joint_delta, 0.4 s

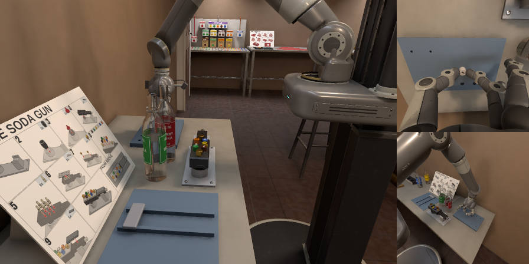R joints 9 45 -4 98 -2 44 -126, 615 -107 79, 0 5 -100, -8 100 5, 12, tips 0 -19 176, 30 100 175, 0 17 178, -30 98 175. Torso joints 761. Base. Camera 298 879 451, 15 -91 -39, -98 -17 2

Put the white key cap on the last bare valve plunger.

R549426544600451479360488t500508497i500496501m500489496r500497501 B500500500
